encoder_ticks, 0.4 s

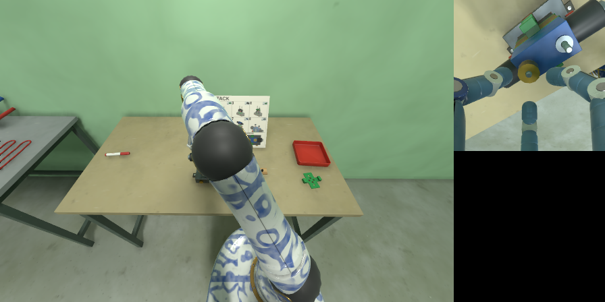R joints -56 33 -40 79 21 75 173, 498 262 236, 0 1 -100, -92 -39 0, 41, tips 0 -28 146, 24 14 146, -24 14 146. Torso joints 569. Base. Head 0 48. Camera 19 152 732, 67 0 -74, 0 -100 0
1406,2421,1597,2951,2291,2904,4013,41,0,-28,146,24,14,146,-24,14,146,569,0,0,2048,2049,2595

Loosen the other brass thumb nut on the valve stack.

1375,2434,1549,2957,2319,2903,4009,41,0,-29,146,24,14,146,-24,15,146,569,0,0,2048,2049,2595
